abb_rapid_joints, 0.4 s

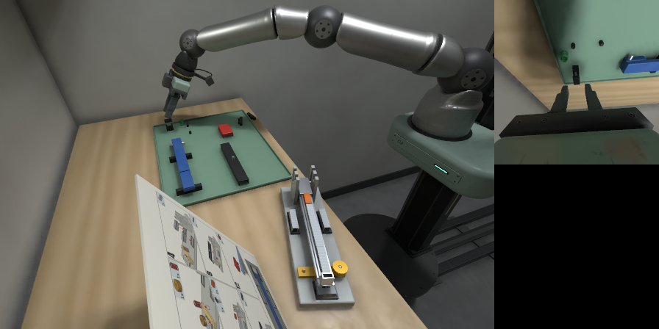R joints 33 70 6 34 12 51 -37, 772 -383 73, 50 -1 -87, 2 100 0, 32. Torso joints 487. Camera 801 447 469, -26 -74 -62, -94 35 -2
MoveAbsJ [33.3,69.6,6.0,34.1,12.3,51.1,-36.9], vmax, fine, tool0;
g_MoveTo 31.5;
Set_torso [486.5];

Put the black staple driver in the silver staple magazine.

MoveAbsJ [33.3,70.0,6.1,34.4,12.3,50.3,-37.2], vmax, fine, tool0;
